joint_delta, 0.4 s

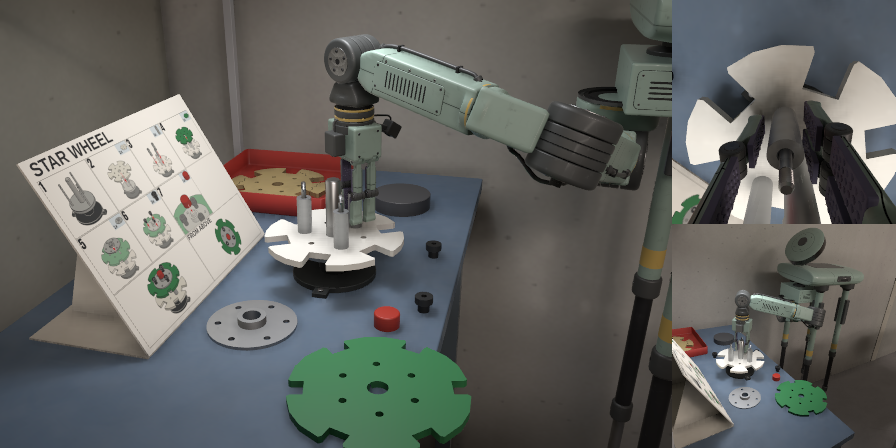R joints -82 106 74 107 -110 -100 -76, 631 195 964, -1 0 -100, -73 68 1, 34. Torso joints 609. Base. Camera 356 1204 1380, 27 -88 -39, -96 -29 -1

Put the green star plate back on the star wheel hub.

R504518479479479480506499 B500500500
